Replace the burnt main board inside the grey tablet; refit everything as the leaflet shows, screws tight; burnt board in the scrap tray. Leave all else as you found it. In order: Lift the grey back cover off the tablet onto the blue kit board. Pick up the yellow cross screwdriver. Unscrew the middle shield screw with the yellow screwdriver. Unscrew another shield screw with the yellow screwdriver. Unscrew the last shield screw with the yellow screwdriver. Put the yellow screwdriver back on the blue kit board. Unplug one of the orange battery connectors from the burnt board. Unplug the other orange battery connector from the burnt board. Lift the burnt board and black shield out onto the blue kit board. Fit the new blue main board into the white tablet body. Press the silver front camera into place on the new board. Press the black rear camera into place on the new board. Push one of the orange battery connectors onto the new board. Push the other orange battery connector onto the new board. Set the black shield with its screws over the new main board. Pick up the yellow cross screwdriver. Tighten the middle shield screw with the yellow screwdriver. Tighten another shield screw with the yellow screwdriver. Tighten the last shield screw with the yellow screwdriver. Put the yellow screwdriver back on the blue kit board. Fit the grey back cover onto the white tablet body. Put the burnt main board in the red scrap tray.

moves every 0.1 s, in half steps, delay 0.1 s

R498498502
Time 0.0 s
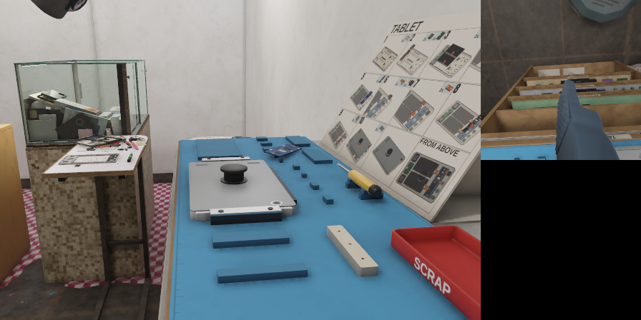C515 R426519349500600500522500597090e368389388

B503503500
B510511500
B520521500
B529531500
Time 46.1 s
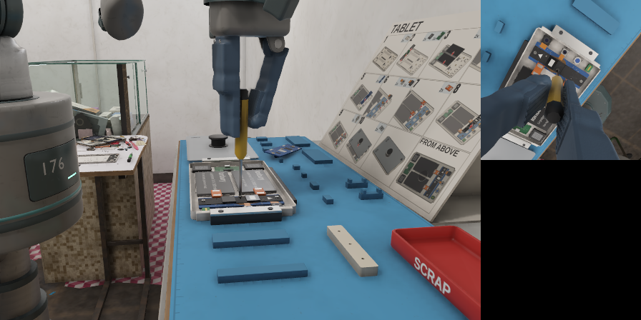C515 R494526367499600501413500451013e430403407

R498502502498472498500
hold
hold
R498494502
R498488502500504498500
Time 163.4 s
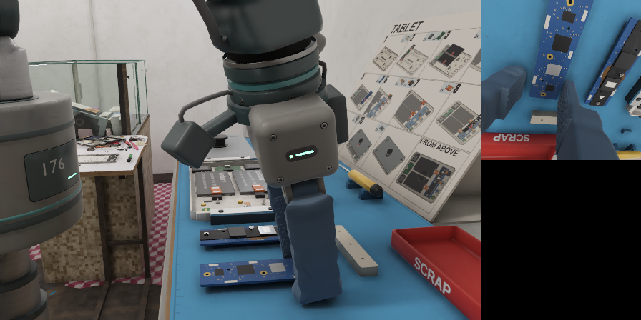C515 R509546330520595524487478597037e437439375

hold
hold
hold
R490490501498498506500
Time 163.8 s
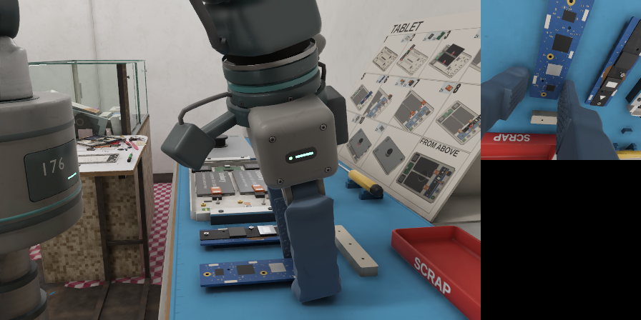C515 R509546330520595524487478597036e437439375

R480484500497498512494
R472486496495496518500
R463494495494494523500
R463500495494494525500
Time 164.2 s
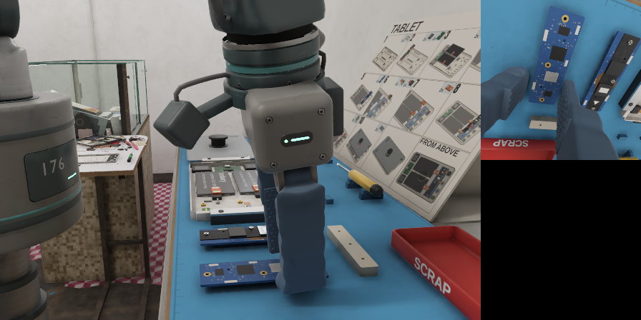C515 R505544329510597522487479597032e438438376

R468500497494494521500
R482498497497496512500
R492496501
hold
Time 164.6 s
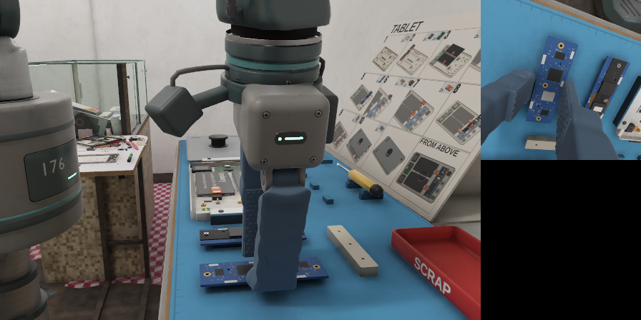C515 R500544328498598519486481597030e439440376

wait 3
R498498506
R499498508
R498496506
hold
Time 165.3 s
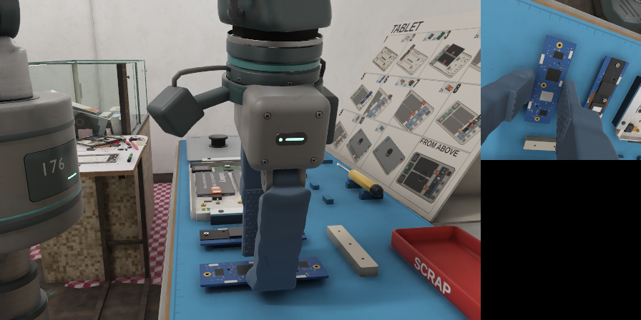C515 R500545329498598519486480597030e440440377

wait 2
R496500502500502500500
R496504502
R496506502502502500500
R498504502
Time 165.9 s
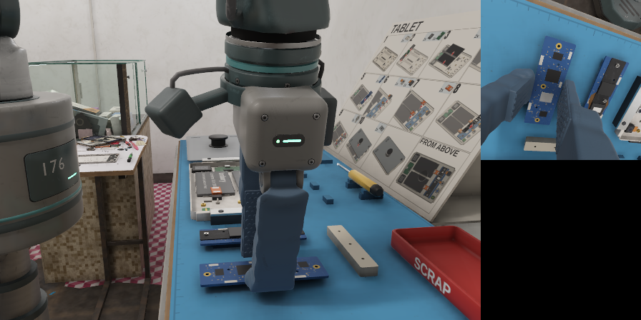C515 R499545328498598520487480597030e439440377

R498504502
R498502502
R498500502
hold
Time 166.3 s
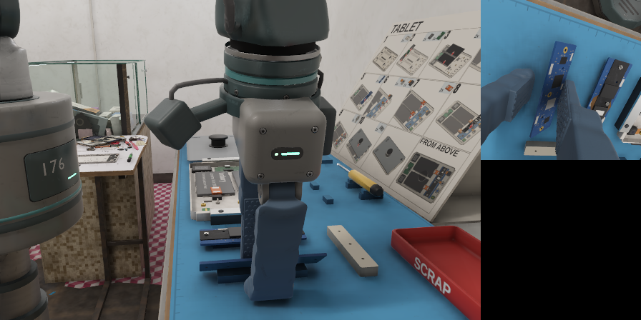C515 R499547328498598521488479597030e440441376

R498498502500500500478
hold
hold
hold
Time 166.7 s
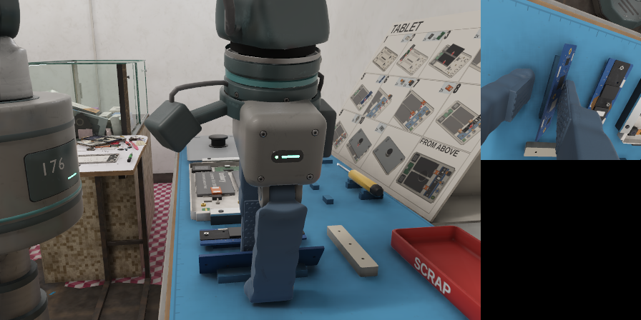C515 R499547328498598521488479597027e440442376

hold
R498496502500500500497
hold
hold
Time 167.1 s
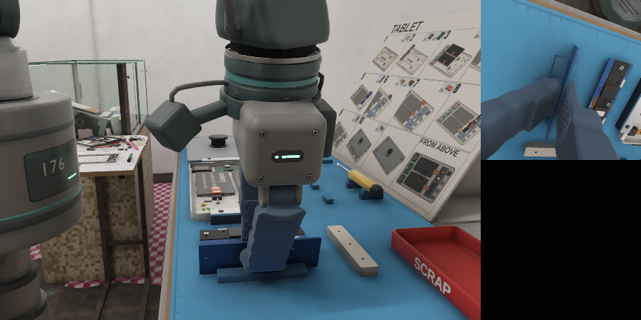C515 R499547328498598521488479597002e440442376

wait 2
R498496502500500500503
hold
R498494504
R498492504502500500500
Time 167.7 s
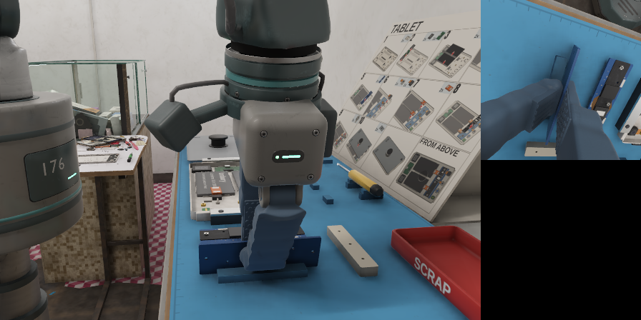C515 R499547328498598521488479597003e440442376

R498490504
R498494504502500500500
hold
hold
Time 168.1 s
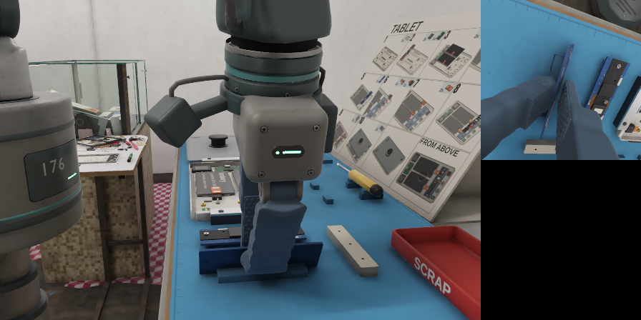C515 R499546328498597522488478597008e440442376

R498496502500500500492
hold
hold
hold
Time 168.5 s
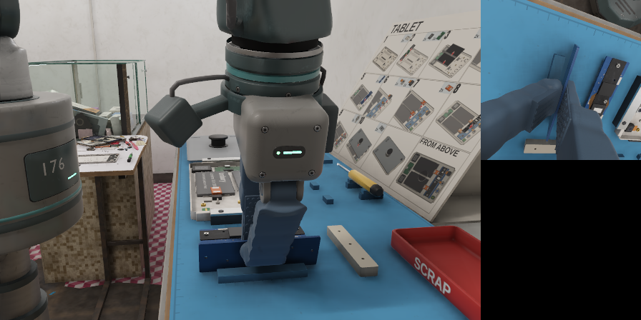C515 R499546328497597523488477597002e440442375

hold
hold
R496482506500492500500
R497468512500480500500
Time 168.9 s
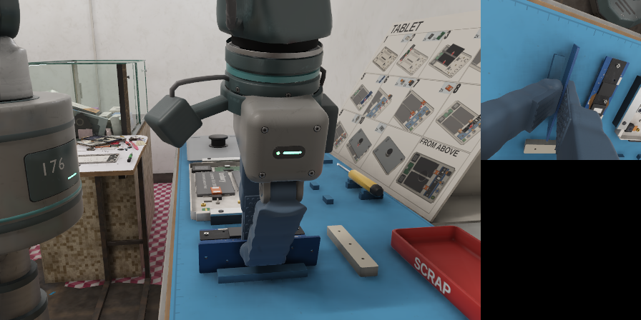C515 R499546329497597523487477597001e440442375

R496466522500454500500
R494476531500430502500
R495482535500418502500
R495484535500416502500
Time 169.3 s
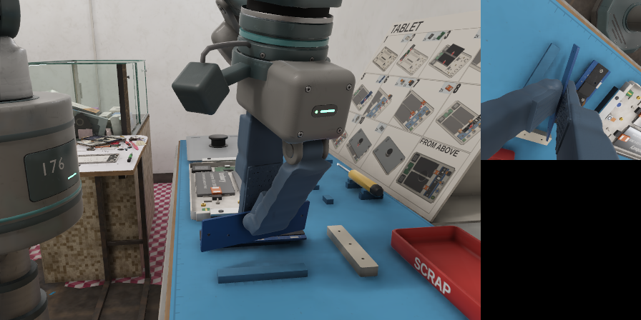C515 R499540333489597520452477585001e441439379

R493486535500414502500
R495484537500414502500
R495484537500414502500
R495486535500414502500
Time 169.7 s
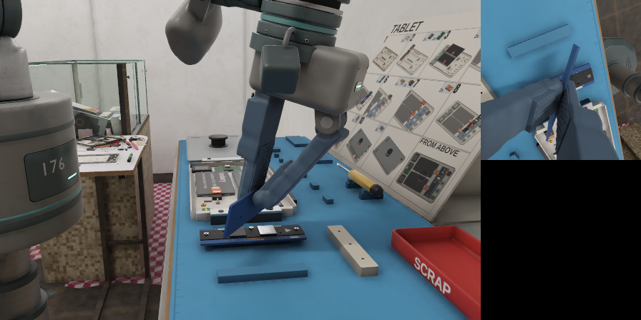C515 R498538340479597510411477540001e444433386

R495490535500414504500
R493492537498416506500
R491496541495418514500
R489498543492418523500
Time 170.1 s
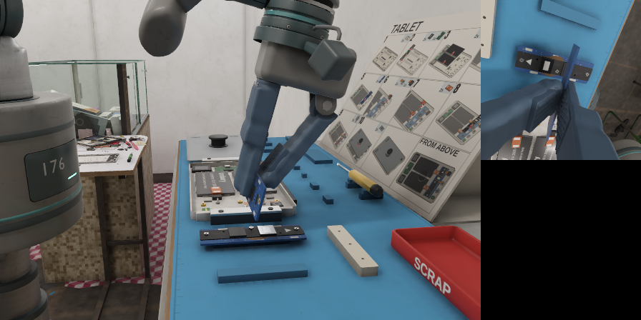C515 R497536347474596495406473481001e445426394

R491500543486418525500
R491504543482420524500
R491504543480420522500
R491504541477420518500
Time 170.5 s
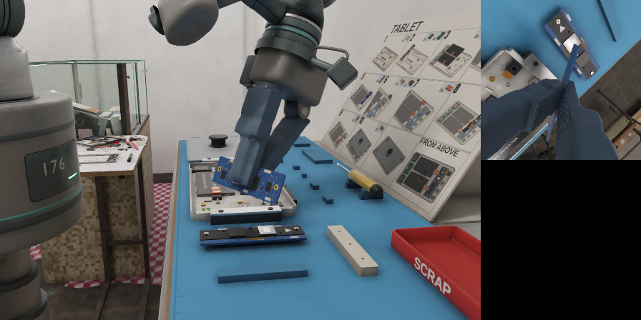C515 R495537356468589467438455436001e448420406

R495502541475418512500
R497504540473420508500
R499504534472422506500
R502506528474428502500
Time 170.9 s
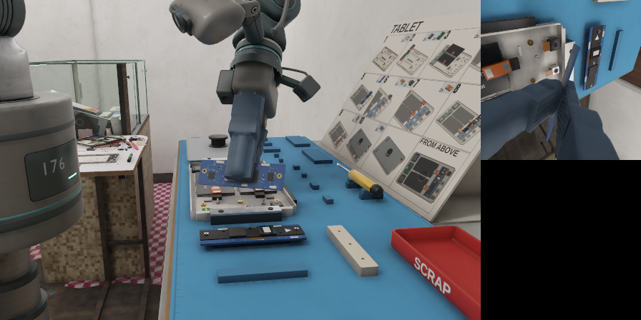C515 R495539364489578438486437423001e447413419

R503512518484450499500
R501518510492474499500
R500512502
hold
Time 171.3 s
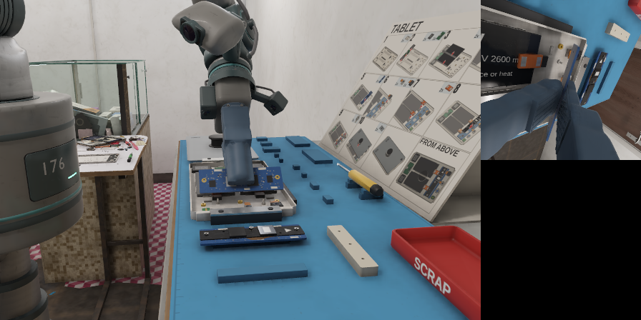C515 R495542367509571430509429430001e446411423

hold
hold
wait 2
R498496498
hold
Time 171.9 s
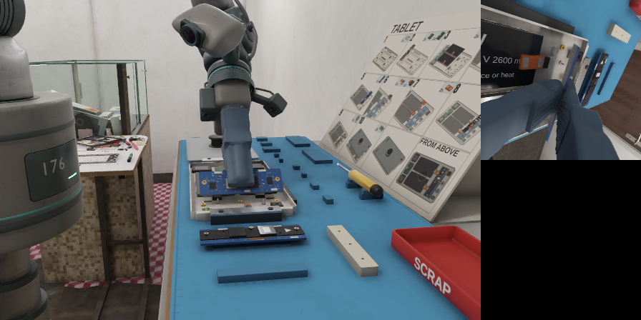C515 R495542367509571430509429430001e447412423

hold
hold
R498506494500498500500
R497512488
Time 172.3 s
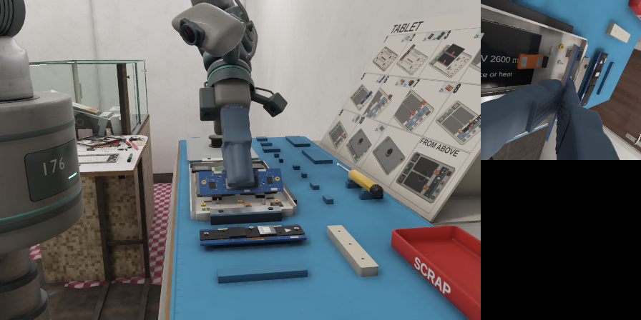C515 R495542367509571430509429430001e447411423

R497512488
R499506492
R498502496494500498500
R498500498488500497500
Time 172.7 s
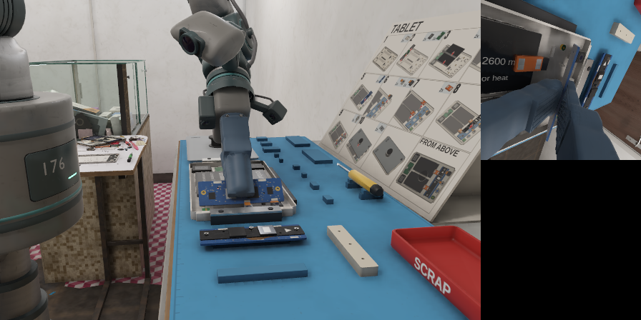C515 R495544364510571430510429430001e448413421

R498500500484500497500
R498498500486500499500
R498498500490500499500
R498498500494500498500
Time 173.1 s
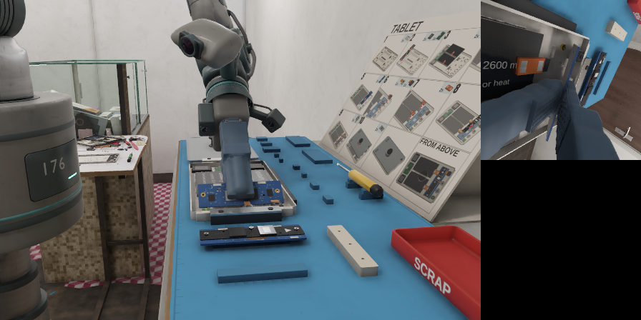C515 R495545364510563423509423437001e451416423

R500498500496500498500
hold
R498496500498500500500
hold
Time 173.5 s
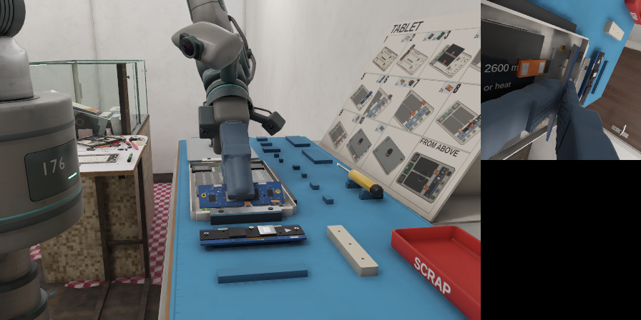C515 R495545364511561422508421439001e452418423

R498498500
hold
hold
hold
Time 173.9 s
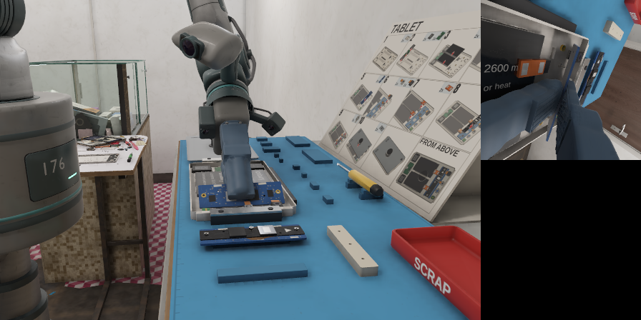C515 R495545364511561421508421440001e452418423

hold
R498496500
R498494498500500500510
R498494498
R498494500
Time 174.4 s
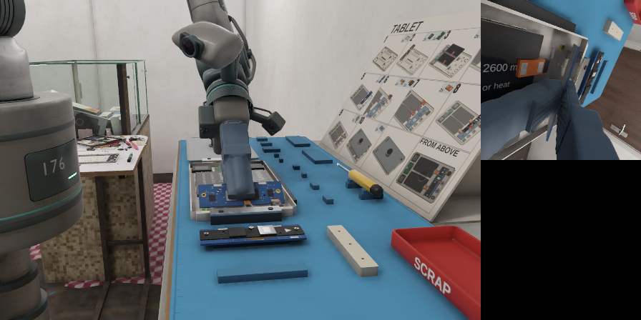C515 R495545364511561421509421440001e452418423

R498494502
R496500506
R497500510500500500496
R497500512
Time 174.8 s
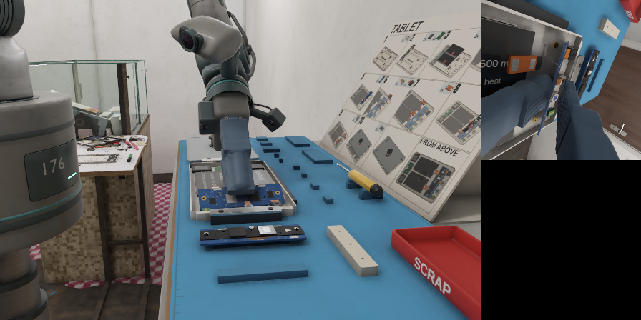C515 R495543363511561421508420440012e451417423

R497500512
R497496508
R497494508
R497494508
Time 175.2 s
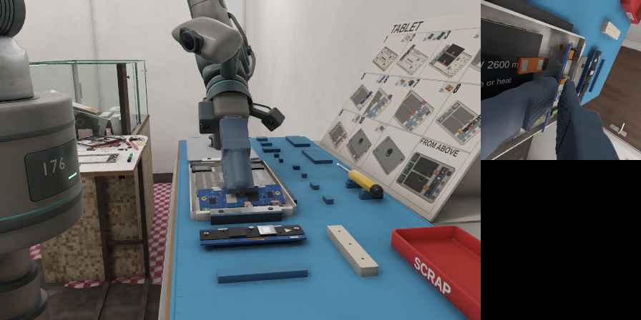C515 R495543365511561421508420440006e451416425

R497494508
R496494506
hold
R498496502
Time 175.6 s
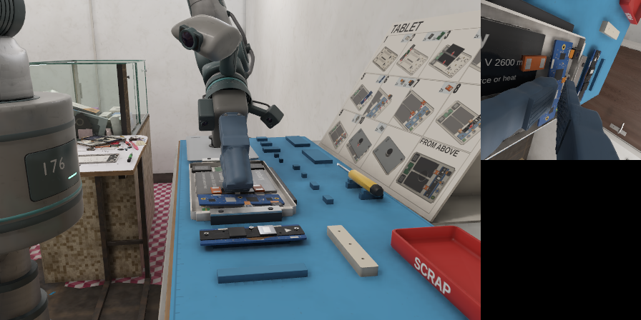C515 R495542367511561421508420440006e451416426

hold
hold
R494488502508506501500
R492478505516514501504
R490480505532530499500
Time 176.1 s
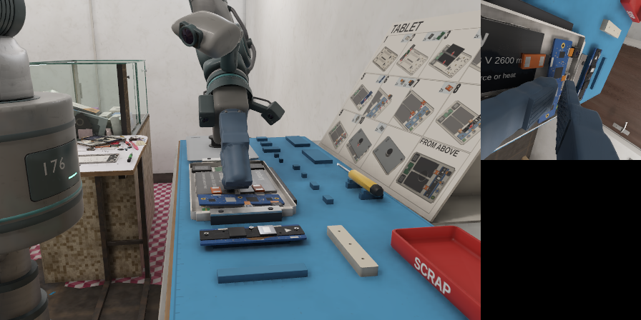C515 R494541367508563423507423437006e450415426

R488492505548542500505
R492496503560550495500
R494498502563554489503
R496496502561556481500
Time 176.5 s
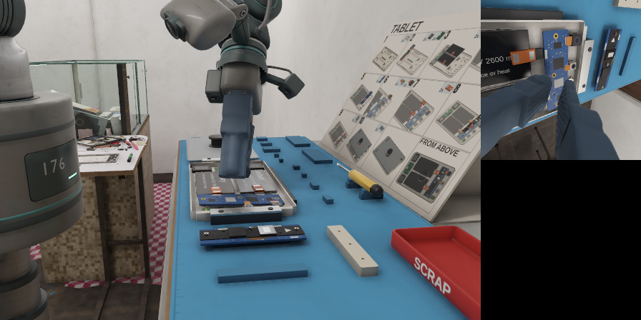C515 R493539368490586450482449416015e444409421

R498496502554558476521
R500496496536564473500
R501498490516574473527
R501498488504580474500
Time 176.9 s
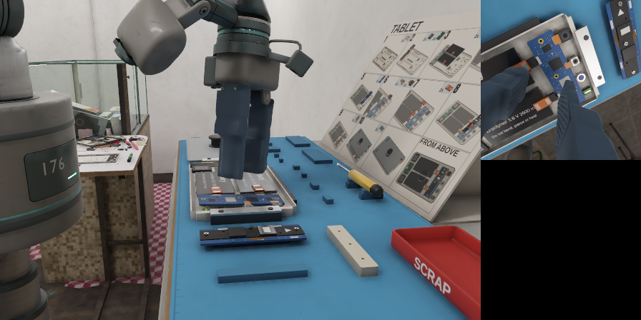C515 R493539367493598483439483422041e438408410

R501498488498580476500
R501500486494576476500
R501504488490568481500
R499510490493550487500
